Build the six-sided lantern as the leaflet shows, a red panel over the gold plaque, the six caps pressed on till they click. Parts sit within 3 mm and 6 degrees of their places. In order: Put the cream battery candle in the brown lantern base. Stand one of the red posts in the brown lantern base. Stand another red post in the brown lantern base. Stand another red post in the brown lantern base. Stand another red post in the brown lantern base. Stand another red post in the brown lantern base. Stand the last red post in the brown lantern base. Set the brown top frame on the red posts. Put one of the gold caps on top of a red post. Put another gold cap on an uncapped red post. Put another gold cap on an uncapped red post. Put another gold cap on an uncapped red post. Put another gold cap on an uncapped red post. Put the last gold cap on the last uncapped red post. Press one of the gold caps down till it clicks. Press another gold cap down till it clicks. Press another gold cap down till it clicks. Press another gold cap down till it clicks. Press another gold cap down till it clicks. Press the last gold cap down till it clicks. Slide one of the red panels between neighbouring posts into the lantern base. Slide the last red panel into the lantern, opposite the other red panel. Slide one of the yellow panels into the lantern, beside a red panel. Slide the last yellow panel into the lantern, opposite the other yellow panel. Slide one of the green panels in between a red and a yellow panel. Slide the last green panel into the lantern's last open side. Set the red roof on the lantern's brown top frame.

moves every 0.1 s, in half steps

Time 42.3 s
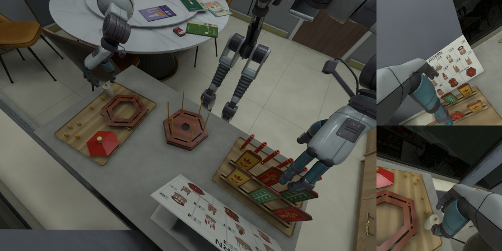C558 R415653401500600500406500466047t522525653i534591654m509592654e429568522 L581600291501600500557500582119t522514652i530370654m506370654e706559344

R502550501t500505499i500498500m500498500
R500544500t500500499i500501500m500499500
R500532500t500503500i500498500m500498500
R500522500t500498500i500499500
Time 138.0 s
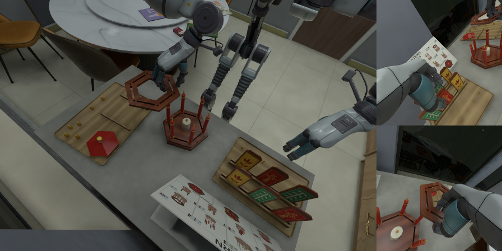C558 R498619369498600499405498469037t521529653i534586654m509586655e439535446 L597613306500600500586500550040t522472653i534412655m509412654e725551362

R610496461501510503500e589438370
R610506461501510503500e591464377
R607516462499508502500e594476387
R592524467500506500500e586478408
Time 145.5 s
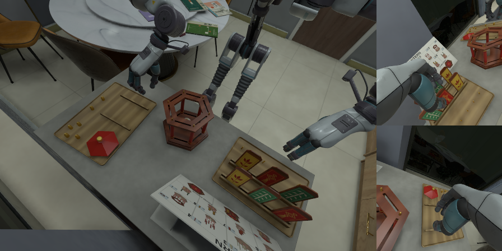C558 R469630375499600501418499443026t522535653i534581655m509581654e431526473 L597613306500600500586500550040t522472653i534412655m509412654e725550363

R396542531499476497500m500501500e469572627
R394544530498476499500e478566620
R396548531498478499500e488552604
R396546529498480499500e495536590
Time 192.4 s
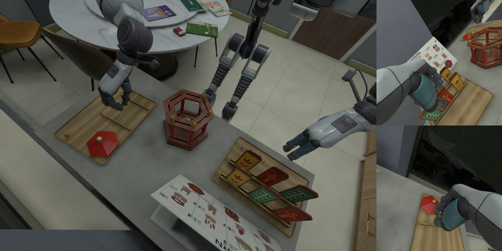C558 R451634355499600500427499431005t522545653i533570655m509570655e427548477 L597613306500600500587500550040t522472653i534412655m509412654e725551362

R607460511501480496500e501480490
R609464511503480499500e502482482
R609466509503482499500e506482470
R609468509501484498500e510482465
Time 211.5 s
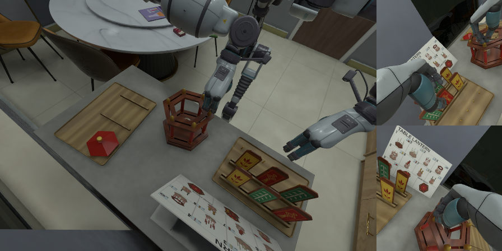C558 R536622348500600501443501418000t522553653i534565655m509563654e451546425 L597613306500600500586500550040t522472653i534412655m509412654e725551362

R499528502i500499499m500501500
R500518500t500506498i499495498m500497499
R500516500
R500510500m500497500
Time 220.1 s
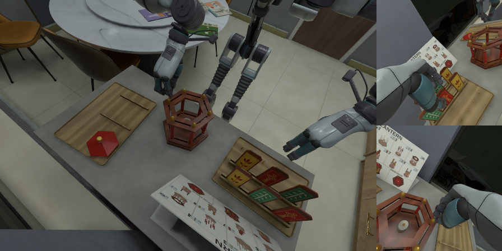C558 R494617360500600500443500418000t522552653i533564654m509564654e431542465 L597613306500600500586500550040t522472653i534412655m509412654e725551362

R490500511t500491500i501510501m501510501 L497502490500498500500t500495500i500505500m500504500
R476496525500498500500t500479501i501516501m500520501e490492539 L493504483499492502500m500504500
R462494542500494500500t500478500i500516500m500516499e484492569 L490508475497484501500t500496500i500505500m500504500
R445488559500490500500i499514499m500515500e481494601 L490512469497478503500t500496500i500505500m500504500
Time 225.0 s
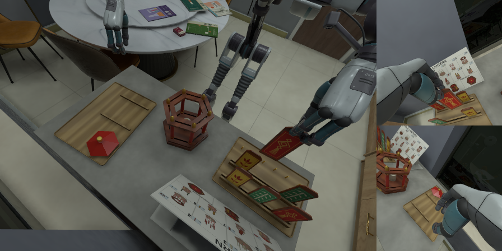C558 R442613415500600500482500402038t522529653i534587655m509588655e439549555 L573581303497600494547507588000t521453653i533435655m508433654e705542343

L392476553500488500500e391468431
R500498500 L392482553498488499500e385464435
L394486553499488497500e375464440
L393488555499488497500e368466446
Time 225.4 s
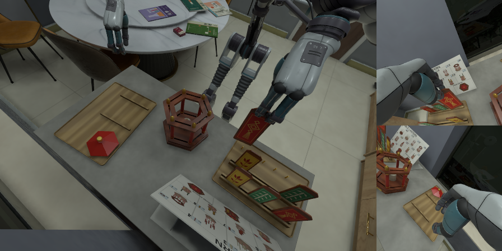C558 R442613415500600500482500402038t522529653i534587655m509588655e439550556 L552577313498600493539507592000t521453653i533435655m508433654e682535330

L391494555500490500500e369470455
L391502555500490500500e365476462
L391502555500490500500e364474470
L393506555498492499500e359478479
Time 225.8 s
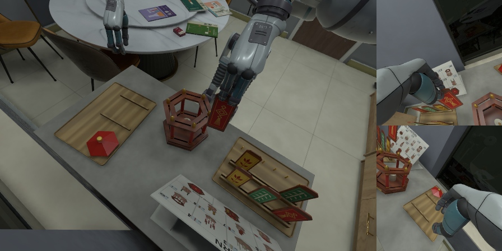C558 R442613415500600500482500402038t522529653i534587655m509588655e439549556 L530577324498600494532507594000t521453653i533435655m508433654e655530322

L393514555498492499500e360484486
L401518550e370494494
L412522543500496500500e390498499
L435524532
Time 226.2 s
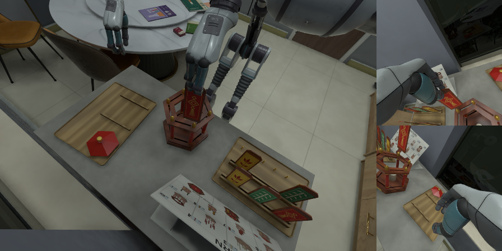C558 R442614416500600500482500402038t522529653i534587655m509588655e439550555 L511581334499600493529507596000t521453653i533435655m508433654e630528320

L458518521
L479512512
hold
hold
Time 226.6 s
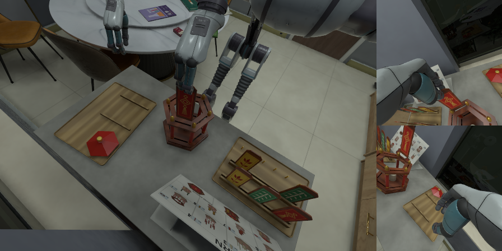C558 R442613415500600500482500402038t522529653i534587655m509588655e439550556 L507583336499600493529507596000t521453653i533435655m508433654e622529320

Lt504473489m500509495
hold
hold
hold
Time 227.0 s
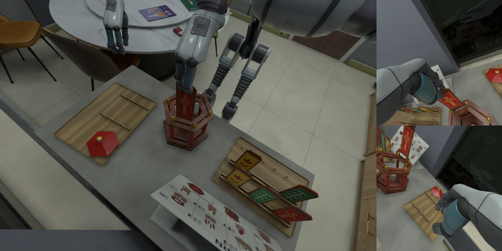C558 R442613416500600500482500402038t522529653i534587655m509588655e439550556 L507583336499600493529507596000t521452653i533435655m509433654e622529320

hold
L498508499500496500500
L496518499500494500500
L496526499500492500500
L496526499500492500500
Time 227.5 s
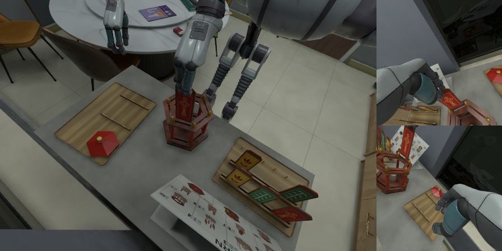C558 R442613416500600500482500402038t522529653i534587655m509588655e439550556 L507586336499600493526507596000t521452653i533435655m509433654e621531320

L498526499
L498524499e494506500
L500522500
L500518500
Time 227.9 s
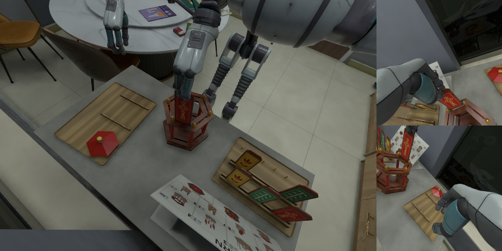C558 R442613415500600500482500402038t522529653i534587655m509588655e439550556 L506591336499600493523507597000t521452653i533435655m509433654e619532320

hold
L501504498
hold
hold
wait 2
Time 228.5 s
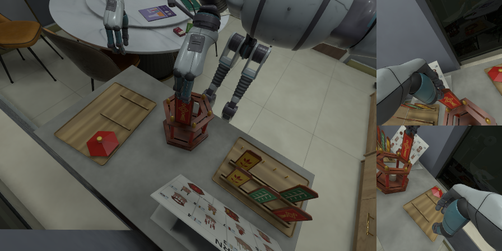C558 R442613416500600500482500402038t522529653i534587655m509588655e439550556 L506593335499600493524507597000t521452653i533435655m509433654e619533320

hold
L503510503499498502500
L505522504
L508542503497498503500
L506554500497498503500e503526497
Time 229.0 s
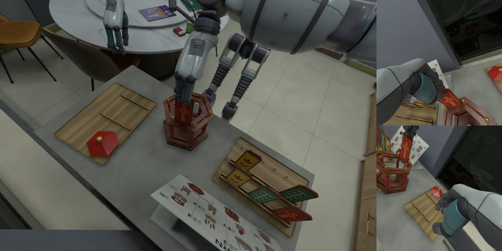C558 R442613416500600500482500402038t522529653i534587655m509588655e439550556 L507595336498600493523507597000t521452653i533435655m509433654e620536320

L506576500e499534497
L503582499e497540497
L500588500e492546497
L498576499e494540498
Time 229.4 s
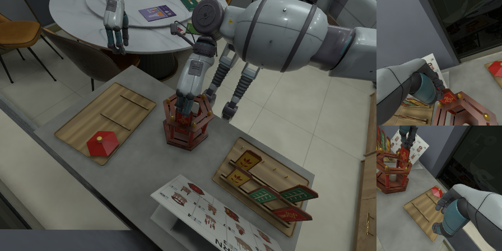C558 R442614416500600500482500402038t522529653i534587655m509588655e439550556 L508610336497600492522508597000t521452653i533435655m509433654e619544319

L500556500e496528501
L502538501
L500516500
L500506500
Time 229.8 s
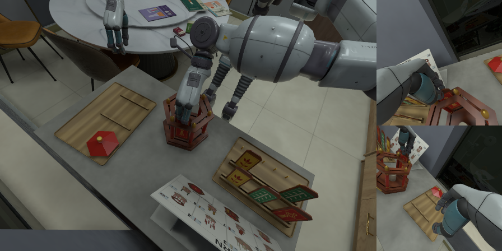C558 R442613415500600500482500402038t522529653i534587655m509588655e439549556 L508621336497600492522509597000t521452653i533435655m509433654e618548319

hold
hold
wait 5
L500510500t505473489
L500518500
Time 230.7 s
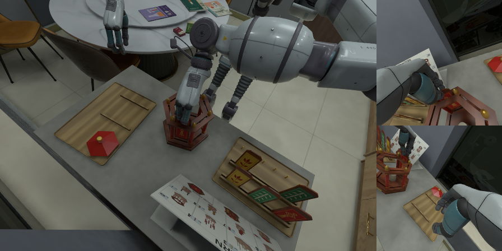C558 R442613416500600500482500402038t522529653i534587655m509588655e439549556 L508622336497600492522509597000t521452653i533435655m509433654e618548319

L499524502
L500522500
L500520500
L500518500
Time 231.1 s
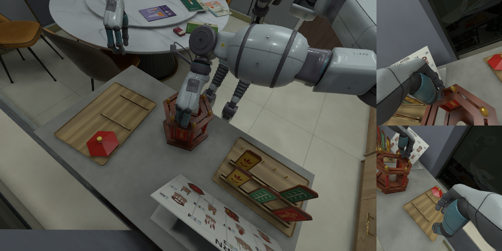C558 R442613415500600500482500402038t522529653i534587655m509588655e439549556 L508626336497600492522509597000t521452653i533435655m509433654e618551319

L499518502
L500518500e497504501
hold
hold
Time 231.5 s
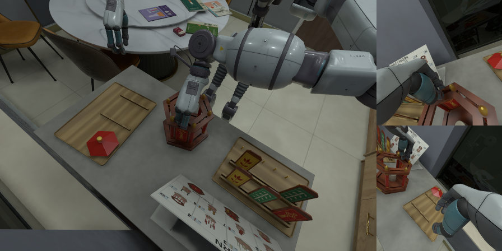C558 R442613415500600500482500402038t522529653i534587655m509588655e439549556 L508629336497600492522509597000t521452653i533435655m509433654e618552319

hold
hold
L500502500
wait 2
L500500500t503486496i499507497m499505498
Lt500501500i500501500m500501500
Li500499500m500499500
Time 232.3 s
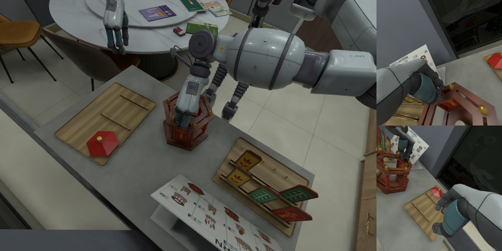C558 R442613416500600500482500402038t522529653i534587655m509588655e439549556 L508629336497600492522509597000t521453653i534434655m509432654e618552319

hold
Lt500500499i499499500m500499500
Li499499500m500499500
Lt500504500i500495500m500495500
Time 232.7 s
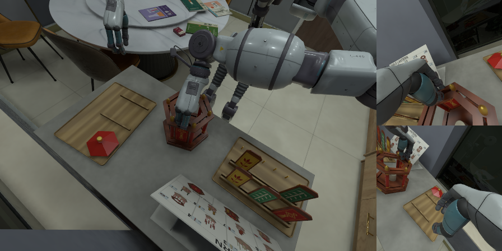C558 R442613416500600500482500402038t522529653i534587655m509588655e439549556 L508629336497600492522509597004t521455653i533432656m509430655e618552319

Lt500508500i500488499m500491500
Lt500510500i501486500m500490500
L500498500t500506500i500492499m500494500
L500488500t500502500
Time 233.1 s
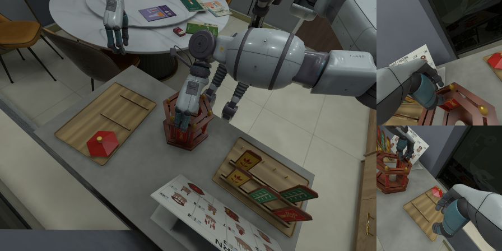C558 R442613415500600500482500402038t522529653i534587655m509588655e439549556 L508628336497600492522509597023t521464653i533420655m509421654e618552319

L500476500
L506460496
L515452488e525470496
L539452467500504500500e557466495
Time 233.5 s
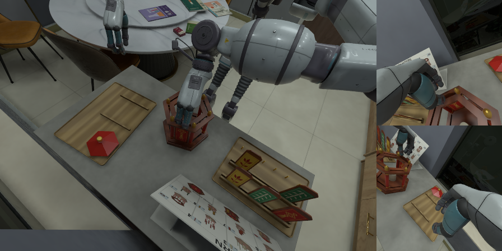C558 R442613415500600500482500402038t522529653i534587655m509588655e439549556 L509622335497600492522509597023t521464653i533421654m509421654e620549319

L563460448500506500500e593472495
L585472435502508501500e619482500
L592480427502510501500e634488505
L597492424502512501500e640496514
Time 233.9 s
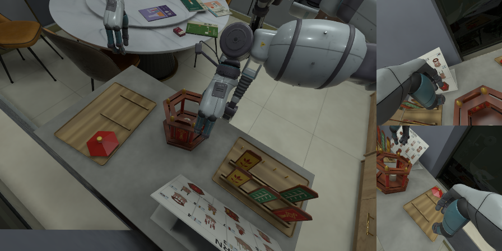C558 R442613415500600500482500402038t522529653i534587655m509588655e439550556 L526615322496600492528508596023t521464653i533421654m509421654e642545319

L595492424500512500500e637498521
L595496426500514500500e634500529
L595500426501514498500e630504534
L595504424502516501500e621506541
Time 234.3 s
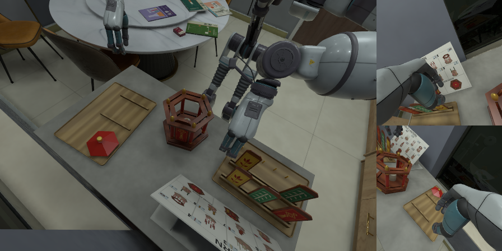C558 R442613416500600500482500402038t522529653i534587655m509588655e440550556 L545615307497600493537508592023t521464653i533421654m509421654e668545324

L593502423500516500500e620506545
L595506424500516500500e610508548
L595508426500514500500e601510549
L595508424502514501500e588510551
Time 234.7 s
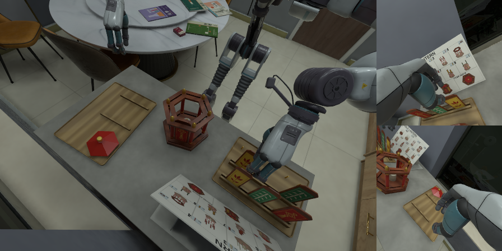C558 R442613415500600500482500402038t522529653i534587655m509588655e440550556 L561616293496600493546508588023t521464653i533421654m509421654e690546333

L595510426502514501500e580510550
L593512423500514500500e570508546
L595522426500512500500e563514544
L593516423499510502500e554510540
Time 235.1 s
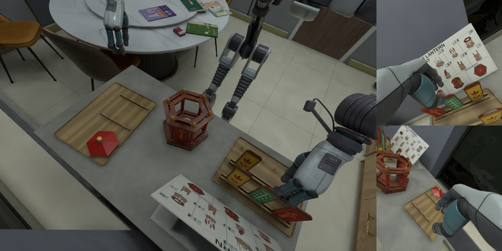C558 R442613415500600500482500402038t522529653i534587655m509588655e439550556 L583619277496600494555507583023t521464653i533421654m509421654e704548343

L592518427499508502500e543504534
L582526436500508500500
L569524444
L548522460
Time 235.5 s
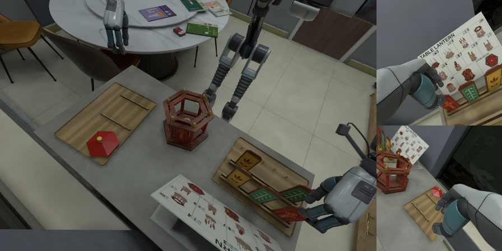C558 R442613416500600500482500402038t522529653i534587655m509588655e440550556 L598624264496600495559507580023t521464653i533421654m509421654e711549348

L528518476
L510508489
L503502497
hold
hold
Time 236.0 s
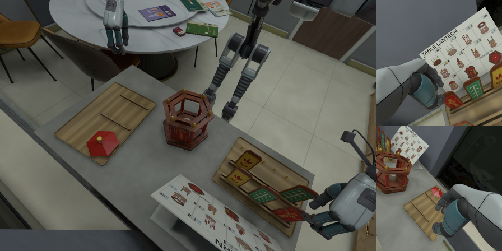C558 R442613416500600500482500402038t522529653i534587655m509588655e439550556 L601625262496600495559507580023t521464653i533421654m509421654e712550349

hold
L499508502t500496500i501502500m500503500
L499516502t500495500i501504500m500505500
L499526502t500495500m500505500
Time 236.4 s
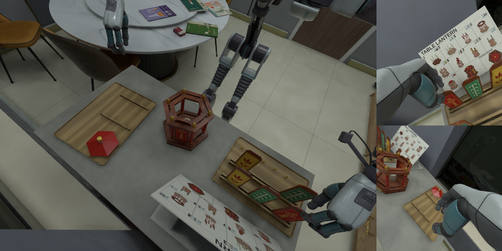C558 R442613416500600500482500402038t522529653i534587655m509588655e439550556 L601627263496600495559507580016t521460653i534423654m509424655e712550349

L497530501t500495500i500504500m500505500
L497528501t500496500i500504500m500505500
L500520500t500496500i500504500m500505500
Lt500496500i500504500m500505500
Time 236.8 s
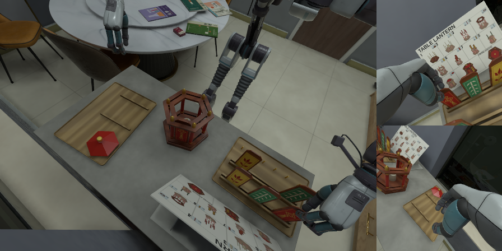C558 R442613415500600500482500402038t522529653i534587655m509588655e439550556 L600632263496600495559507580006t521455653i534428654m509430655e711551348

L500504500t500496500i500504500m500505500
L500500500t500496500i500504500m500505500
Lt500501500i500504500m500500499
Li500505500
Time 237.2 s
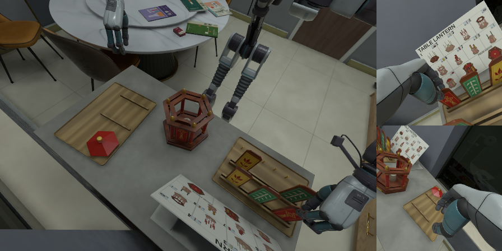C558 R442613416500600500482500402038t522529653i534587655m509588655e439550556 L600632263496600495559507580002t521455654i534432655m509432655e711551348

Lt501494498i499501499m499504498
Lt502483495i498505498m499509497
L500494500t503474491i497508496m499513495
L500484500t503473490i498511496m499513494
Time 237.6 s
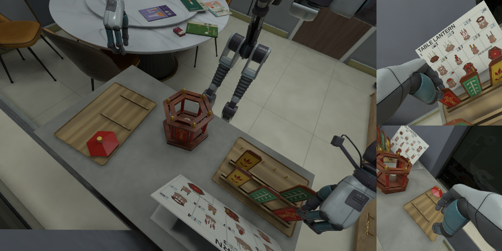C558 R442613415500600500482500402038t522529653i534587655m509588655e439550556 L601632263496600495559507580000t522452653i533433654m510433655e711551348

L500464500
L500440500m498514493
L499416502
L499396502500498500500
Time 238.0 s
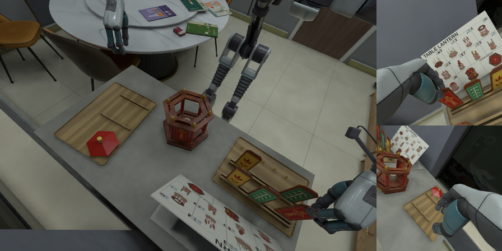C558 R442613415500600500482500402038t522529653i534587655m509588655e439550556 L600619263496600494559507581000t522452653i534433654m510433655e713550350

L499386502500496500500
L500384500500494500500e505480504
L496388505e500476500
L490396511502496501500
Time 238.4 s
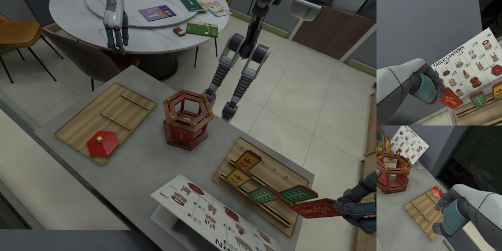C558 R442613415500600500482500402038t522529653i534587655m509588655e439549556 L600596263496600494556508582000t522452653i534433654m510434655e714546351

L477410528503494499500
L462422548501492498500
L448434568501494498500
L439450582501494498500
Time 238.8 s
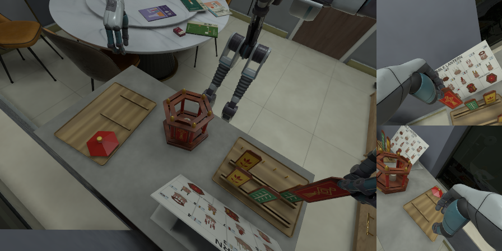C558 R442613415500600500482500402038t522529653i534587655m509588655e439549556 L592581274496600494552507585000t522452653i534433654m510434655e712543349

L433462586500492500500e472478477
L430472590500492500500e468472476
L429478591501492498500e461472471
L428482593503492499500
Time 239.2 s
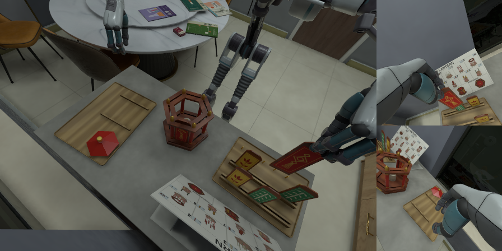C558 R442613415500600500482500402038t522529653i534587655m509588655e439550556 L579576291497600493547508588000t522452653i534433654m510434655e706539345

L429490591503490499500
L429490591501490498500
L428494593501492498500
L428498593501492498500e423464460
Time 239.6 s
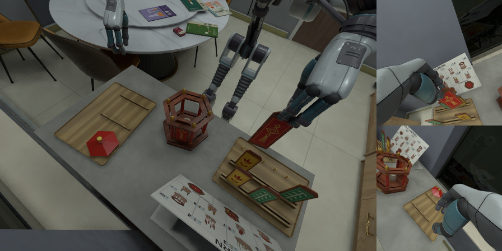C558 R442613415500600500482500402038t522529653i534587655m509588655e439550556 L564574310497600493541507591000t522452653i534433654m510434655e695534337

L428500593502492501500e418460462
L428500593500492500500e407456463
L428506593501492498500
L429506591501492498500
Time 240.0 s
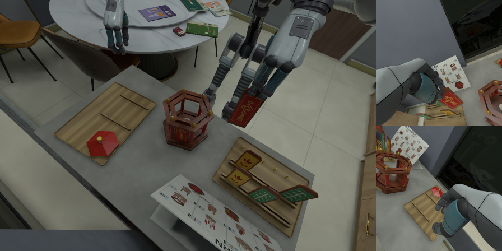C558 R442613416500600500482500402038t522529653i534587655m509588655e439550555 L550574329497600493536508593000t522452653i534433654m510434655e677526329

L429508591503492499500e384464469
L428510593501494498500t502475490i497510496m497515492e375462474
L428510593501494498500e367466480
L428514593500494500500e362472487
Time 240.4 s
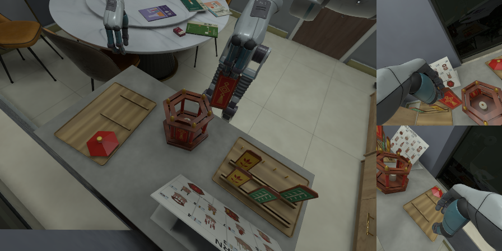C558 R442613415500600500482500402038t522529653i534587655m509588655e439549555 L538576345498600493532507594000t522452653i534432654m510434654e652519324

L429518591500494500500e362476493
L432520590500496500500e361478503
L435520585501496498500e371468511
L444524573e386456523
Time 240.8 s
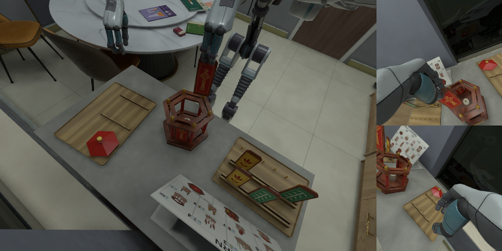C558 R442613415500600500482500402038t522529653i534587655m509588655e439549556 L524580363498600493528507596000t522452653i533432654m510434654e625514324

L456524557e413466522
L472516537e446482515
L487512519
hold
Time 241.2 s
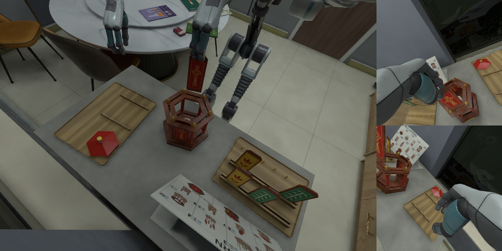C558 R442613416500600500482500402038t522529653i534587655m509588655e439550556 L517584372499600493528507596000t522452653i533432654m510434654e611510327

hold
hold
Lt501476490
hold
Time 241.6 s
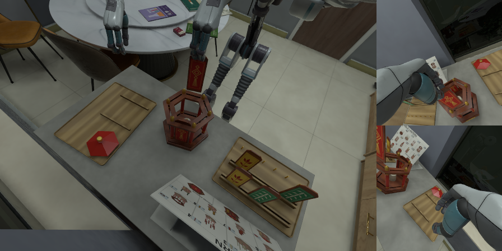C558 R442613416500600500482500402038t522529653i534587655m509588655e439549556 L517584371498600494528507596000t522452653i533432654m510434654e611510327

hold
L500500500
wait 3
L500504500500502500500
L500510500500504500500
L503516499500508500500
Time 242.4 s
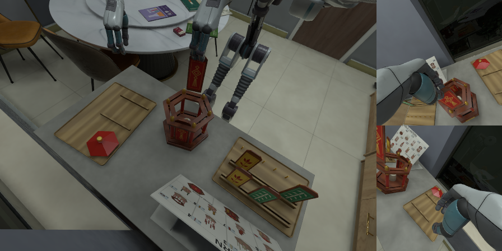C558 R442613416500600500482500402038t522529653i534587655m509588655e439549556 L517585371498600494530507595000t522452653i533432654m510434654e611510327

L503518499500508500500
L503518499500508500500
L503518499499506502500
L503516499
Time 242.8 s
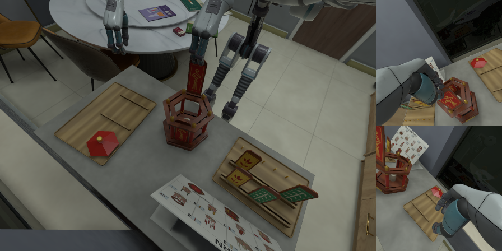C558 R442613415500600500482500402038t522529653i534587655m509588655e439550556 L518588371498600494535507594000t522452653i533432654m510434654e613513326

L500516500
L498516499
L500518500
L500512500
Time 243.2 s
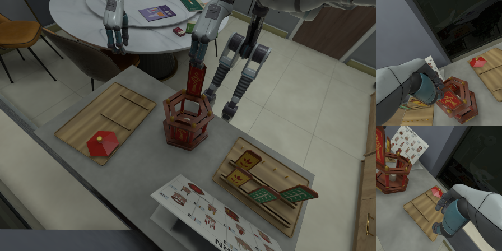C558 R442613416500600500482500402038t522529653i534587655m509588655e439549556 L518591371497600493535507593000t521452653i533433654m510434654e613515325

hold
L500508500
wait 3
Lt500476491i498509496m498515492
hold
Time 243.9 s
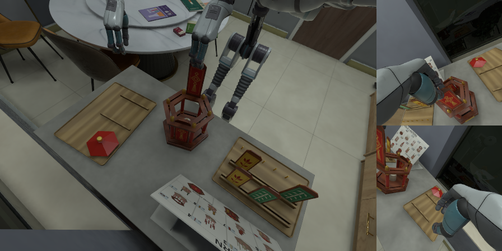C558 R442613416500600500482500402038t522529653i534587655m509588655e439549556 L518591371497600493535507593000t521452653i533433654m510434654e613515325

hold
L498502499
L498496499
L498490499
